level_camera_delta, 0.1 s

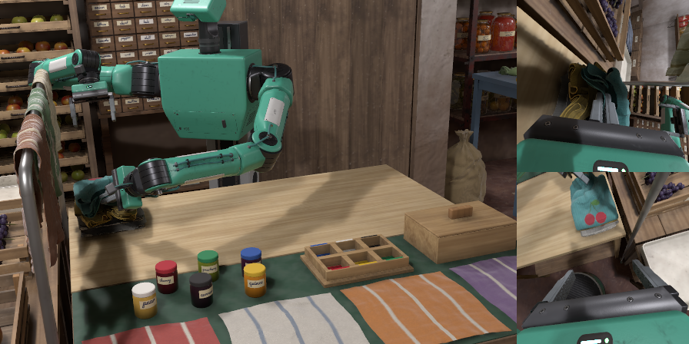R -544 449 1906, 15 85 -51, -98 6 -20, 110. L -438 583 1541, -76 45 47, -19 -84 51, 3. Base. Camera 1462, -1 32 95, 100 4 0

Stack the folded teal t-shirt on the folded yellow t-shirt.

L500498501500500500521 B500500500
